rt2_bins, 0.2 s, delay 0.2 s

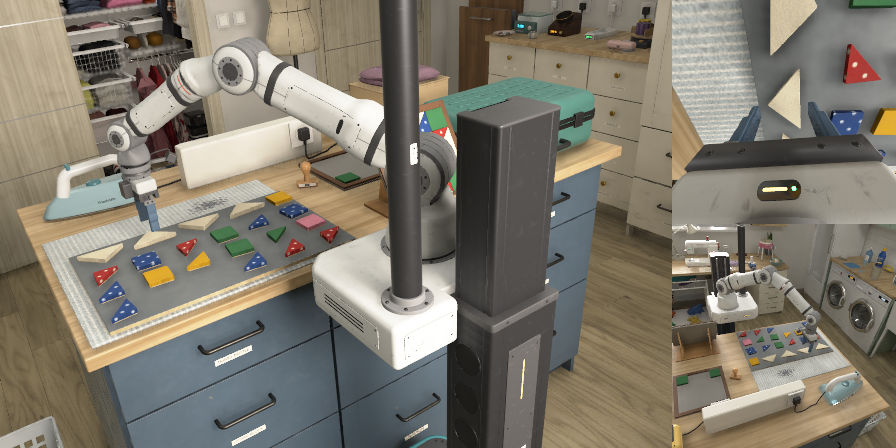R 638 381 59, 0 -1 -100, -100 -4 0, 68. Base. Camera -760 692 683, 77 -46 -45, -55 -83 -8

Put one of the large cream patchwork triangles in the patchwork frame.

0 128 128 128 128 128 128 97 128 128 128
